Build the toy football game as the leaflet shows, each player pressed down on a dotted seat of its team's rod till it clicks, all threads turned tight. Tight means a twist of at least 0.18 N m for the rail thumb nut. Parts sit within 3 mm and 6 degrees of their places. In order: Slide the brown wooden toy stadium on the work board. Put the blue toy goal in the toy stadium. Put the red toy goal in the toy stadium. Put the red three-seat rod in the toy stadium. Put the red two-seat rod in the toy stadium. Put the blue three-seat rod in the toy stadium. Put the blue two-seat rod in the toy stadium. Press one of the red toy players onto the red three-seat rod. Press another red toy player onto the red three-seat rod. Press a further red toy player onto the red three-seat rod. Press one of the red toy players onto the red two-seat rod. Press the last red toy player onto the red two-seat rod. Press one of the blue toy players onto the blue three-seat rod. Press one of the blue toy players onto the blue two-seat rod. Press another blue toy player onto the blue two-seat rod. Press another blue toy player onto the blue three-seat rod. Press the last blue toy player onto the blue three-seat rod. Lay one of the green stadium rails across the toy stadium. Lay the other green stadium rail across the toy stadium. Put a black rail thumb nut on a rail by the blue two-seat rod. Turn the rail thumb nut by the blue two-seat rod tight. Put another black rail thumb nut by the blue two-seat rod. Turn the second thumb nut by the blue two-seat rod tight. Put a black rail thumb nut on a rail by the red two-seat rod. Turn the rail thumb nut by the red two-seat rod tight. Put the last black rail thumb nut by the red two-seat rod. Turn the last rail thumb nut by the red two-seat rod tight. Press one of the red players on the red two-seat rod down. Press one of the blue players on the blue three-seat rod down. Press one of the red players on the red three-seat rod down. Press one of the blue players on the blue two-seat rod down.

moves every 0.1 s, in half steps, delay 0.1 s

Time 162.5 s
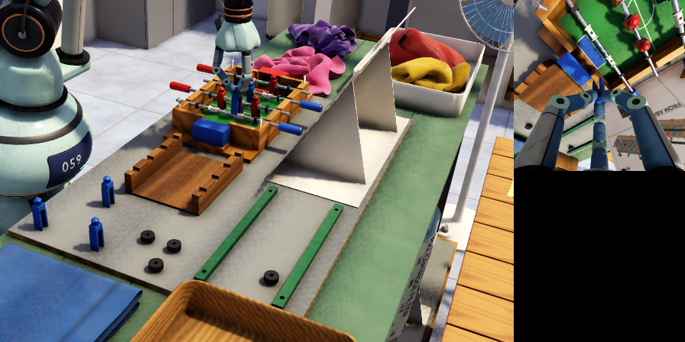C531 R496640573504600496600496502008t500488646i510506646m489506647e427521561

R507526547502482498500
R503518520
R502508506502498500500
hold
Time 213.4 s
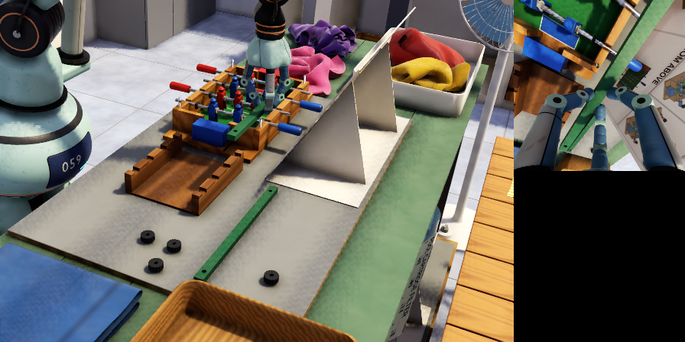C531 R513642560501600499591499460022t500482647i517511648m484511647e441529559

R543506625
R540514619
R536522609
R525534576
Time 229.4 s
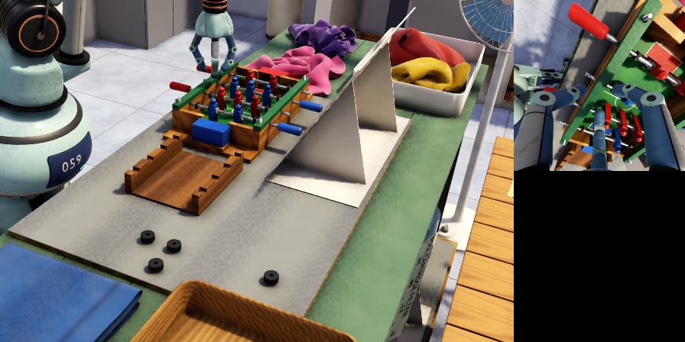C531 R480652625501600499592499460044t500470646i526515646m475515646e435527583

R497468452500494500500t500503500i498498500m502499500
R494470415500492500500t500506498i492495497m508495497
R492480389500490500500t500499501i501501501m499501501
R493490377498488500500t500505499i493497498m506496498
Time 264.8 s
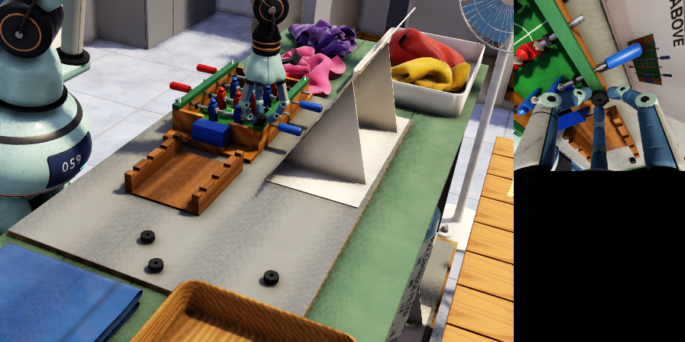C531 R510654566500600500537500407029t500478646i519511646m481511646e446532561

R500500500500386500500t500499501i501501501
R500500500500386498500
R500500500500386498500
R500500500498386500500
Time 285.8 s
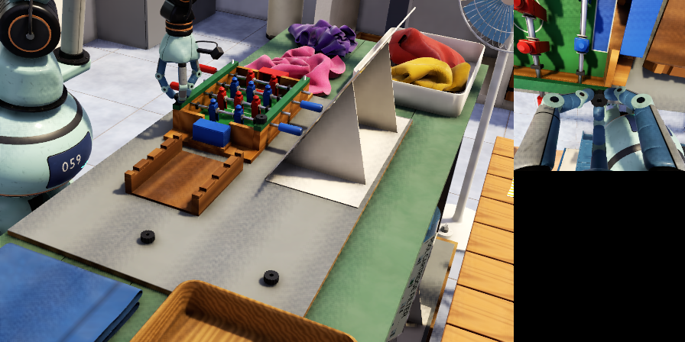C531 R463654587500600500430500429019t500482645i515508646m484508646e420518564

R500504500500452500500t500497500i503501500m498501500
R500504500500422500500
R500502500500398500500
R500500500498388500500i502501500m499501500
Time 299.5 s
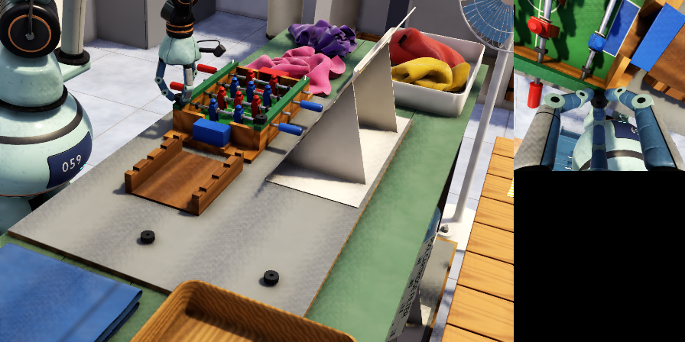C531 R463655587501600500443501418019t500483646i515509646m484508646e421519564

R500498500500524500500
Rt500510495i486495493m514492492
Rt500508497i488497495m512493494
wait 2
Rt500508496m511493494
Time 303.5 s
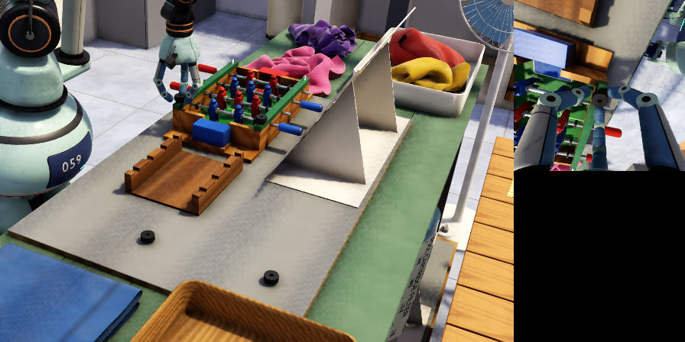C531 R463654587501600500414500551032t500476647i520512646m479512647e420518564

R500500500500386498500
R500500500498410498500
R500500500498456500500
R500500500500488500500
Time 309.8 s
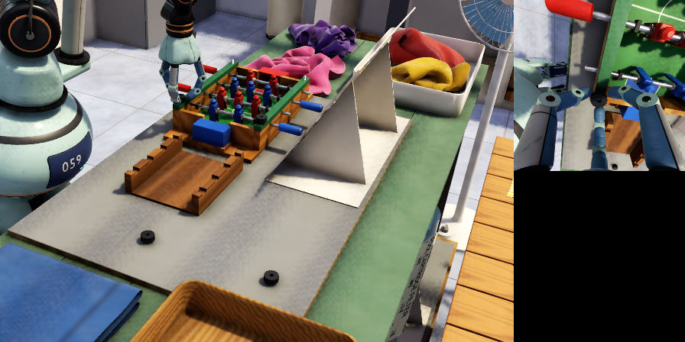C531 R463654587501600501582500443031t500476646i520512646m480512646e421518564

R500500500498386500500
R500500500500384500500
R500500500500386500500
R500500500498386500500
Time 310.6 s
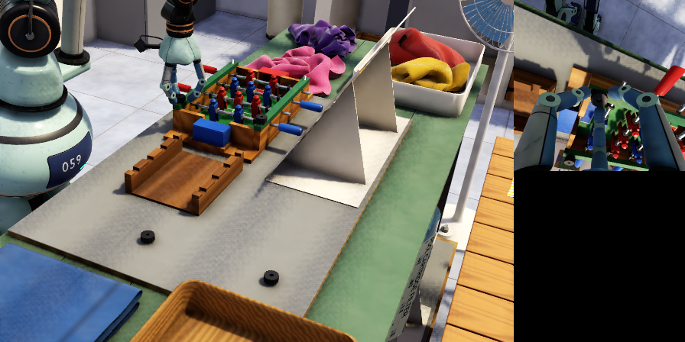C531 R463654587500600501544499590032t500476646i520512646m479512646e421519564

R500500500500384498500
R500500500498384500500
R500500500498386500500
R500500500498386500500
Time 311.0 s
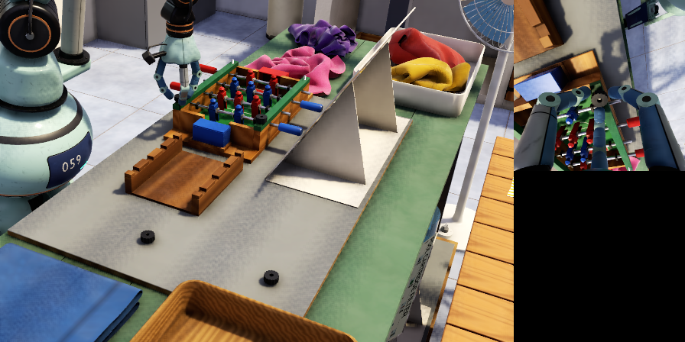C531 R463654587500600500460500592032t500476646i520512646m479512646e421519564

R500500500500384498500
R500500500500386498500
R500500500500392500500
R500500500500434500500
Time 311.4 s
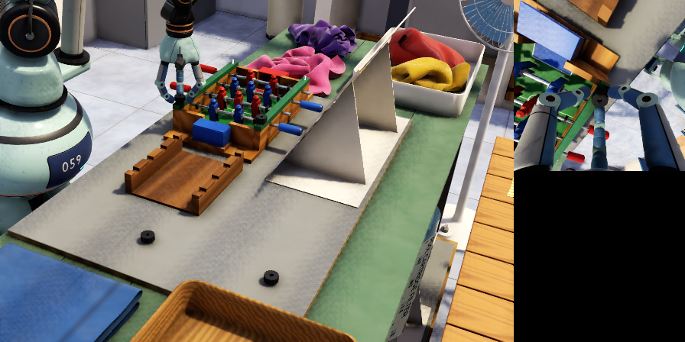C531 R463654587501600501405500530032t500476646i520512646m479512646e421519564

R500500500500476500500
hold
hold
R500500500498502500500t500505500i497498500m504498500
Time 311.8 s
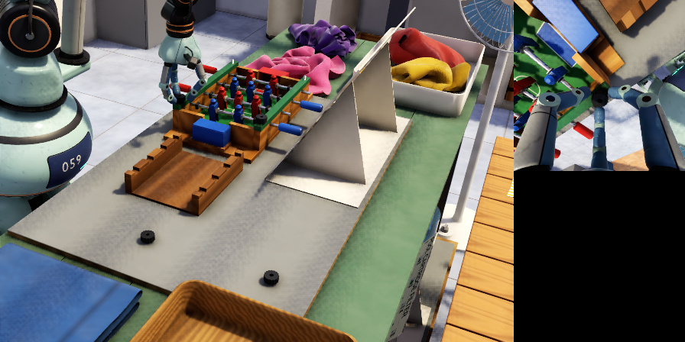C531 R463654587500600501401500510032t500476646i520512646m479512646e421519564

hold
R500500500500504500500m504498500
R500500500500510500500t500504500i497498500m504497500
R500500500500530500500t500499500i497498501m504497500
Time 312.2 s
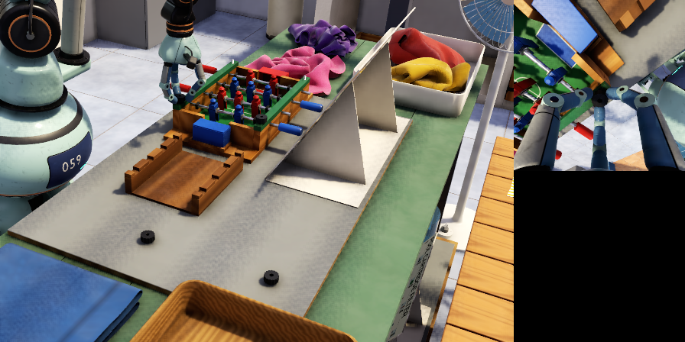C531 R463654587500600500401500513024t500481647i518510646m483510646e421519565

R500500500500552500500t500499500m503498500
R500500498500580500500t500508496i491496495m508495495
R500500500500602500500t500517493i482491489m518489489
R500500500500612500500t500520490i477488485m523485484
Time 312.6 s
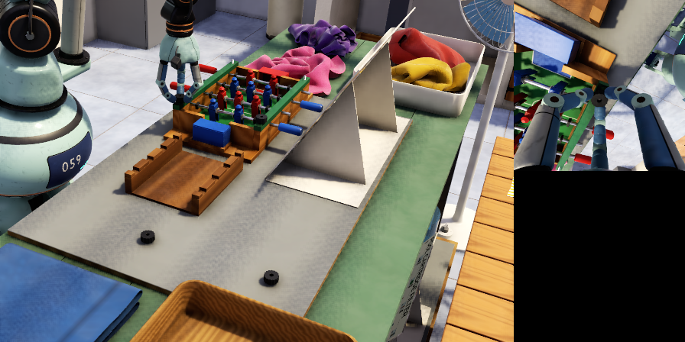C531 R463654587500600500417500556020t500482646i516508646m485510647e421519565

R500498500500614500500i477489485m523485484
R500498500500612500500
R500498502500612500500i477491486m522484485
R502498502502614500500t500517491m521484485
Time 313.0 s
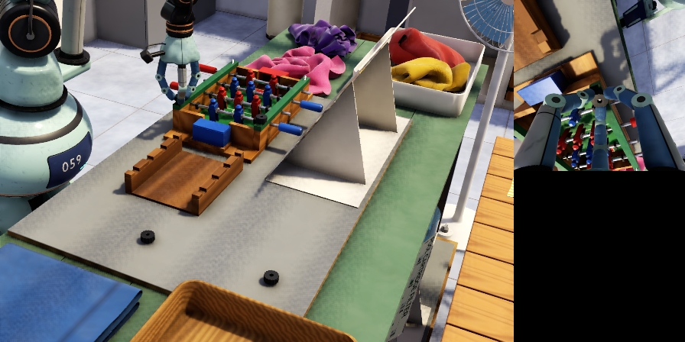C531 R463655587500600499487501599018t500484646i516506645m486511646e421519565

R502498500502614498500
R502498500500612498500
R502498500500612500500i477492487
R502498500502614500500
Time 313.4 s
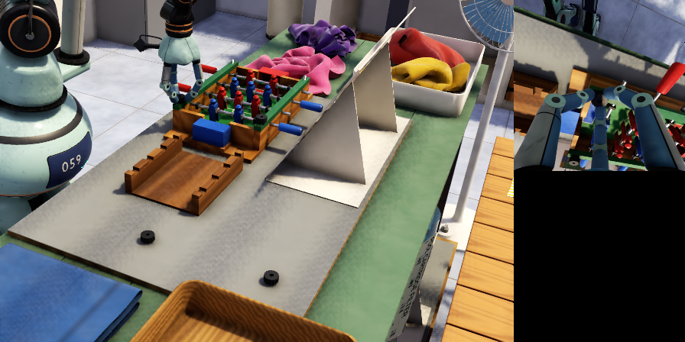C531 R463655587500600499574500568018t500483646i516506645m486510646e421519565

R502498500502614500500
R502498500500614500500
R502498500500612500500
R502498500500612498500i477494487
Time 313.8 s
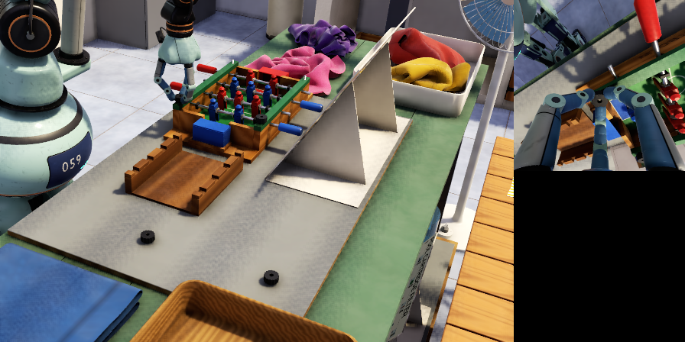C531 R463655587500600499600500500018t500483646i516506645m486510646e421519565

R502498500500614498500
R502498500502614498500
R502498498502614498500
R502498498500616500500i475497487m519481485
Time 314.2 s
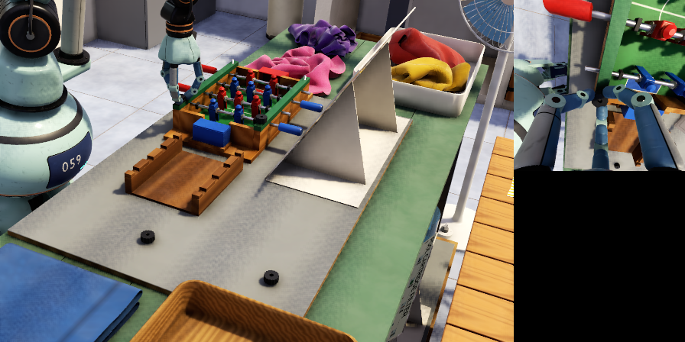C531 R462655587500600500567500426019t500484646i517504645m488512646e421519565

R502498500500606500500i473500487m516480486
R502498500500568500500i472502487m514478487
R502496498500526498500i472503487m512475487
hold
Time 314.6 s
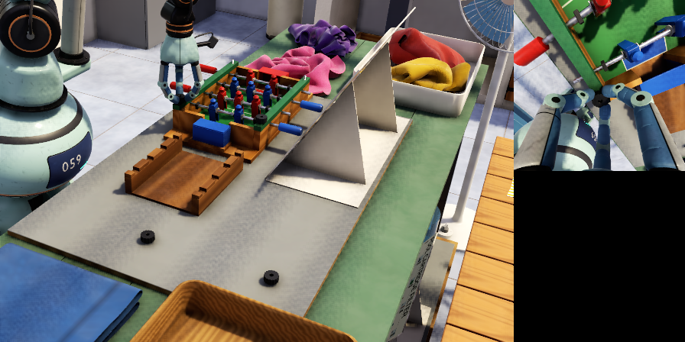C531 R463655587500600500512500401019t500483646i518503645m491516645e421519565

R500498498i474503488m511472486
Rt500513494i482498492m512480490
Rt500505498i494500498m504494497
R498498498500498500500t500499500i502500500m500501500
Rt500497500i503502500m498502500
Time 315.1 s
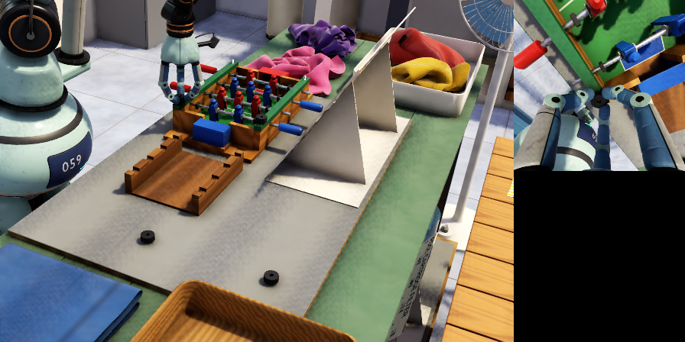C531 R463655587501600500512500401021t500482646i516504645m489517646e421519565

R498498498500496502500t500496500i504503500m496502500
hold
R500500500500492500500m498501500
R500500502500480500500m497500500
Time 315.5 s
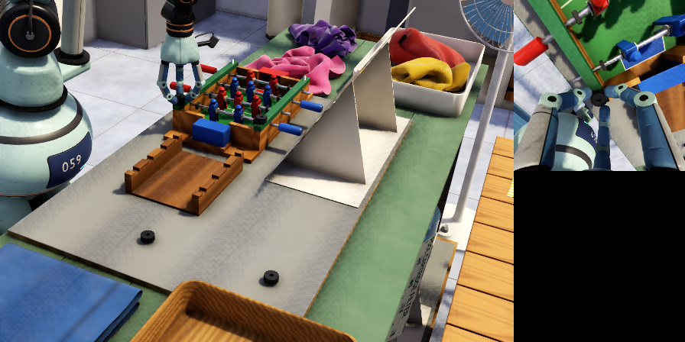C531 R463654587500600500515500401028t500478646i520507645m486518646e421519564

R500500500500462500500t500499500i500503501m496497501
R500500500500432500500i500504501m495495501
R500500500500404500500t500498500
R500500500498392500500i501503500m497497500
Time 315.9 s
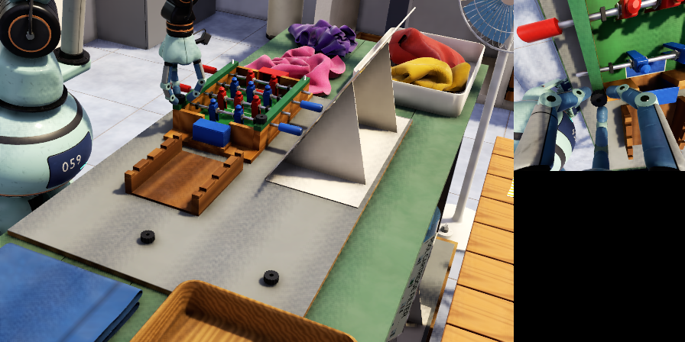C531 R463654587500600500560500420030t500477646i520510646m481514647e421519565

R500500500498400500500i501502500
R500500500500436500500
Rm499499500
R500500500500496500500
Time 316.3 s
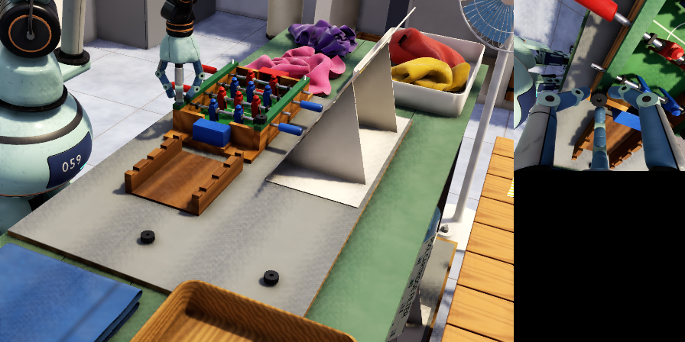C531 R463654587500600500590499457032t500476646i521512646m480513647e421519565

hold
Rt500504500i497498500m504497500
hold
R498500500502502502500t500504500i497498500m504498500
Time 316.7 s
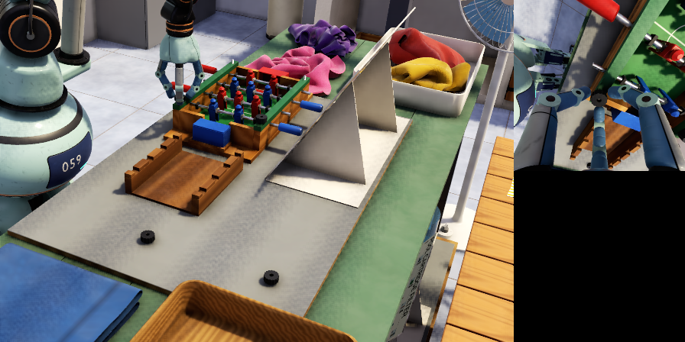C531 R463654587500600499590499457029t500478646i520511646m481511647e421519565

Rt500504500i496498500m505498500
Rt500504501m504498500
Rt500501500i496498500m500500499
R500502502500504500500t500507496i491495495m510494494
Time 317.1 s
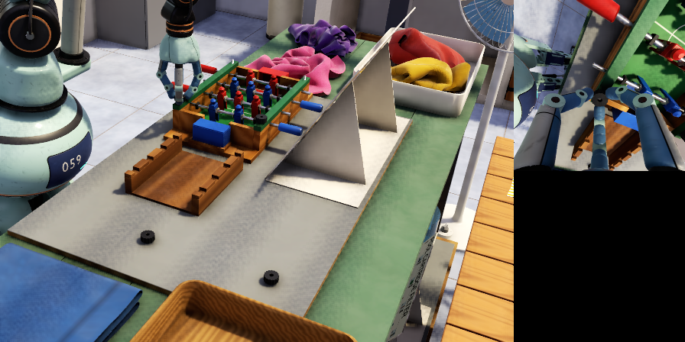C531 R462654587499600500590501456022t500481647i517510647m483510647e421518564

R502502500500518500500t500514492i483490489m519489488
R500500500500536500500t500511494i486492492m517490491
R500500500500568500500t500512494i484492491m517490490
R502500502500598500500t500515492i480491488m519487488
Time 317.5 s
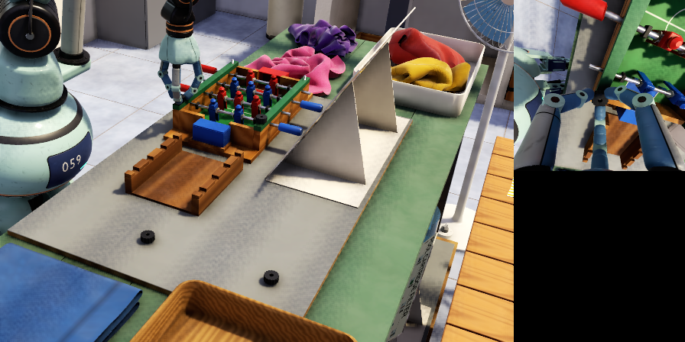C531 R462655587499600500579501439019t500483646i517507646m486510646e421519564

R502498502500610500500t500514493i480494490m515486490
R500498500500604500500t500513494i480499491m513483490
R500498500500566500500t500514493i476501490m513478489
Rt500517492i473503488m512474487
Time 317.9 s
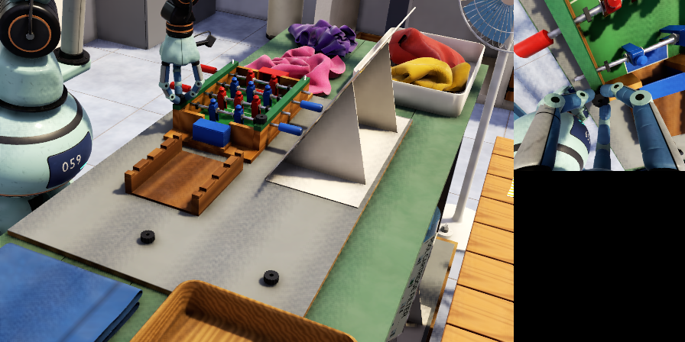C531 R462655588500600500515501401019t500484645i518499644m493516645e421519565

R502498498t500519490i470504486m513470484
Ri471506487m512468484
Rt500514493i478503491m511476488
Rt500505498i494501498m505493497
Rt500499500i502501500m500501500
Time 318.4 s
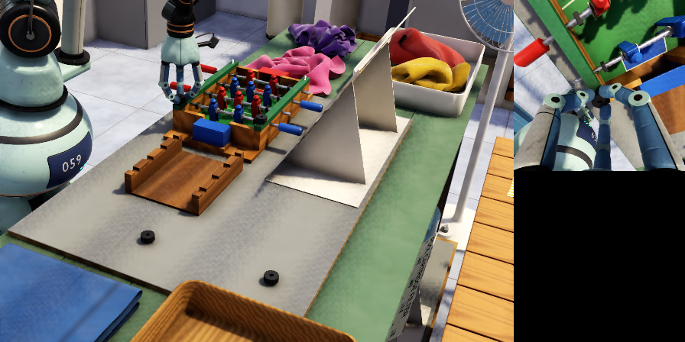C531 R463655588500600501513501401019t500483645i516498644m492516645e421519565

Rt500497500i503502500m497501500
Rt500495500i504504500m495502500
Rt500493500i506508501m490501500
Ri507509502m489497501
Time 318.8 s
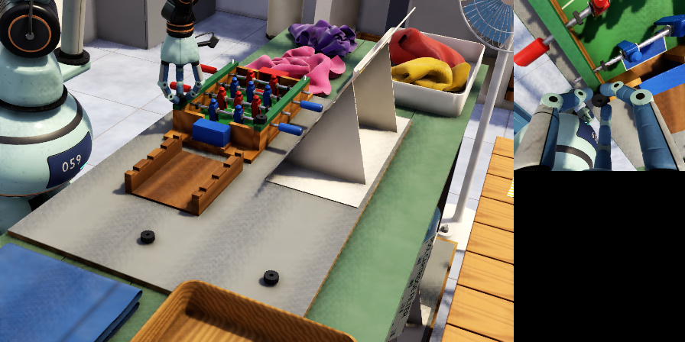C531 R463654587500600500513501401025t500480646i520499644m490518645e421519565

Ri502510502m491495501
Ri499507501
Rt500500501i498505501m498498501
Rm499499501
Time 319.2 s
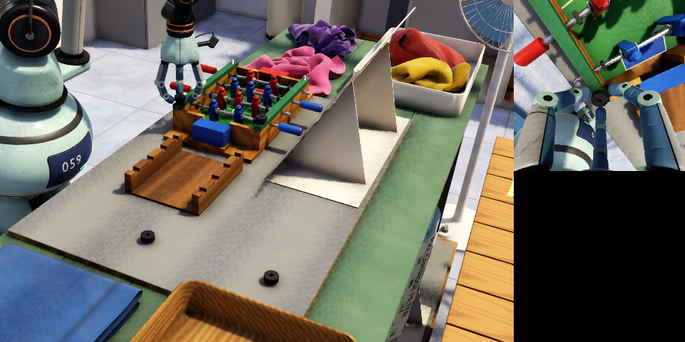C531 R463654587500600500513500401036t500474646i523511646m479514646e421519564

hold
hold
Rt500506500i495498500m504497500
Ri491495500
R500500500500502500500t500506500i495498500m505497500
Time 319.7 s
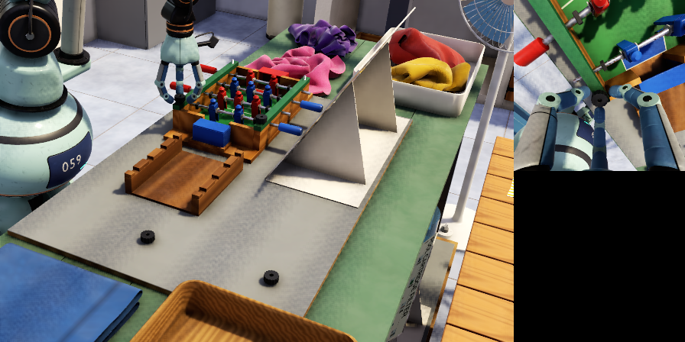C531 R463654587500600500513500401028t500479647i519511647m480512647e421519564

Rt500505500i495497500m505497500
Rt500502500i499500500m503498500
R500500500500504500500t500506497i491495496m507495496
R500500500500518500500t500511494i484491491m513492492
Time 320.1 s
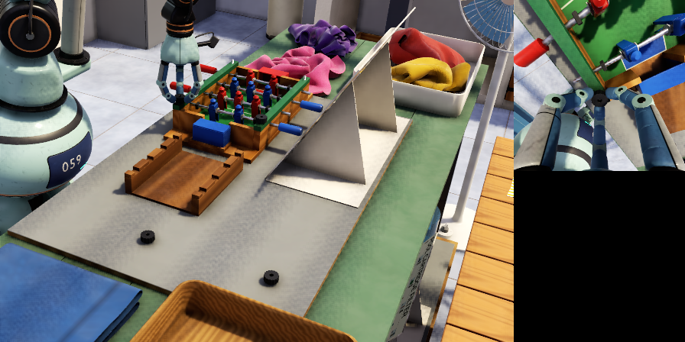C531 R463654587500600500511500401022t500481647i516509647m484510647e421519564

R500500500500534500500t500512494m514492492
R500500500500550500500m512492493
R500498500500562500500t500511495i483493491m513490492
R500498500500568500500t500513493i479493489m515487490
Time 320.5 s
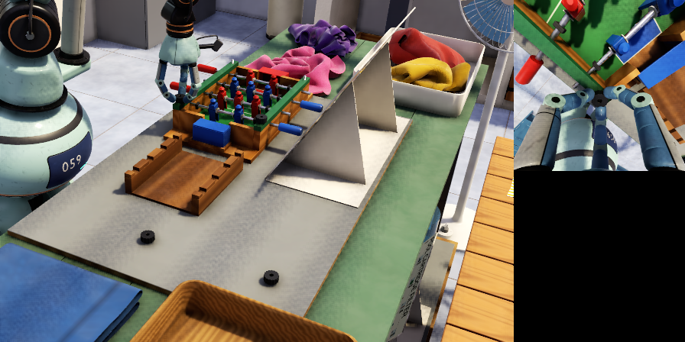C531 R463655587500600500482500402019t500483646i517506646m486511646e421519565

R500498500500564500500t500515492i475494487m516484488
R500498500500542500500t500516491i473496485m516481487
Ri471498486m513479488
Ri471500486m512477488
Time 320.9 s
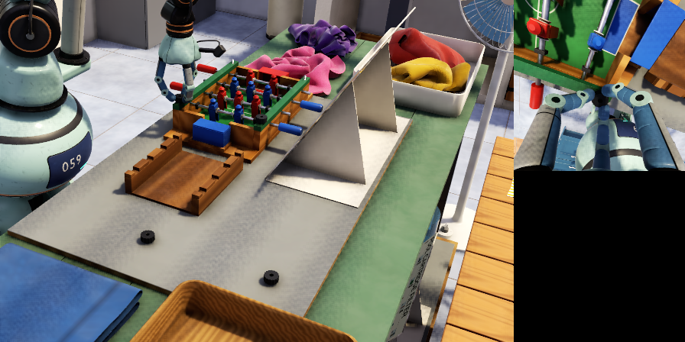C531 R463655588500600501448500415019t500484645i519502646m490515645e421519565

Ri470501485m511476487
Rt500512494i476497489m512483491
Rt500504498i492499497m504494497
Rt500499500i501500500m499501500
Rt500497500i502502500m497501500
Rt500496500i504503500m495502500
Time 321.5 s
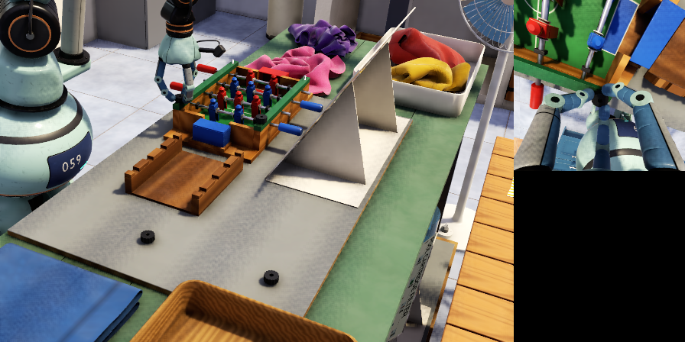C531 R463655587500600501448500415022t500482646i520502646m490516645e421519565

Rt500493500i505507500m492500500
Ri502508500m491498501
Ri500507500m493497501
Rt500499501i499504501
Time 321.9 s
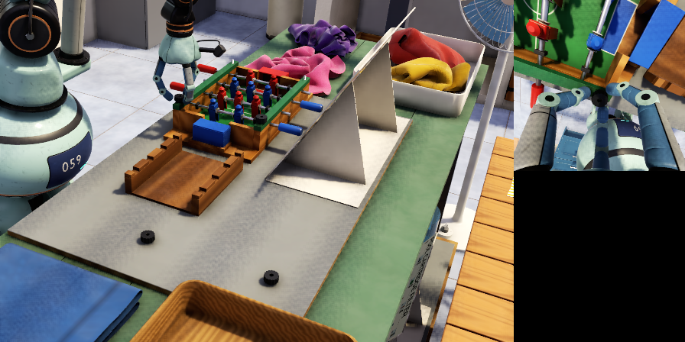C531 R463654587500600501447500415034t500475646i523509646m481515646e421519564

Ri499502501
hold
Rm499499501
Ri500501500
R500496498t500499500
R499478490500498500500
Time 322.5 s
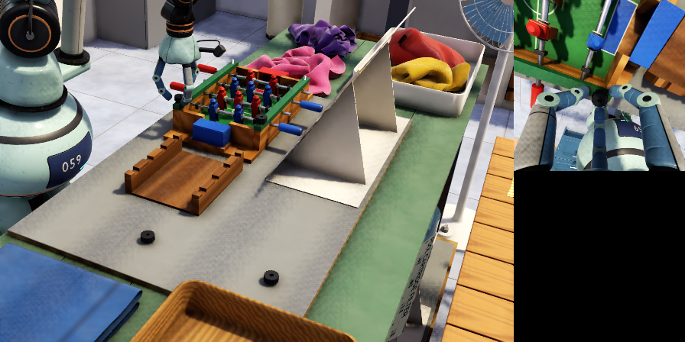C531 R463654587500600500447500415036t500474647i522512647m478513647e421519564

R498458476500494500500
R496458438500486500500
R495470399500478500500
R495482377498472500500
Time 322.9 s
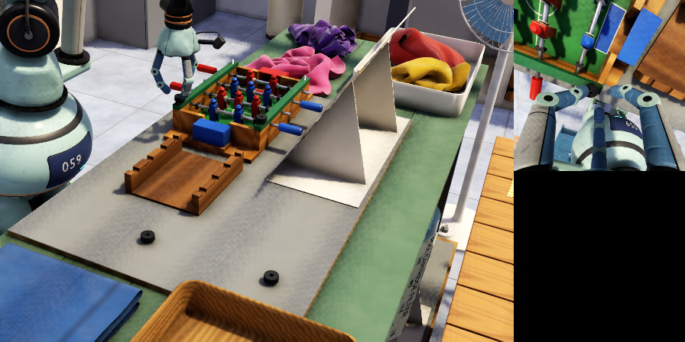C531 R462648581500600501452501412036t500473647i523513647m477513647e412516561

R495490371498466500500
R495496369498462500500
R495500367498460500500
R496500365496456502500
